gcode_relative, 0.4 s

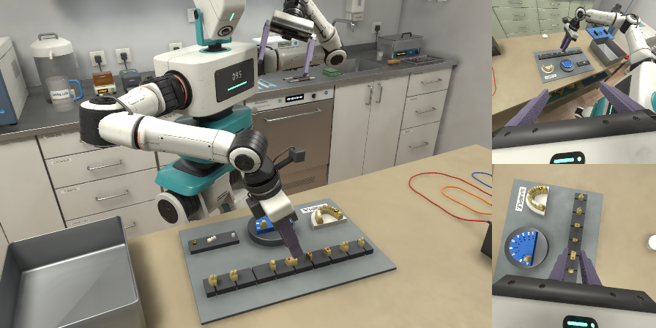R 535 -357 72, 22 28 -94, 78 -62 0, 28. L 280 57 347, 20 -71 -68, -79 -53 31, 128. Camera 812 -907 594, -51 72 -46, 83 56 -4

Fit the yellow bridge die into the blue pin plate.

T1 G91 G1 X0.2 Y1.2 Z-13.3
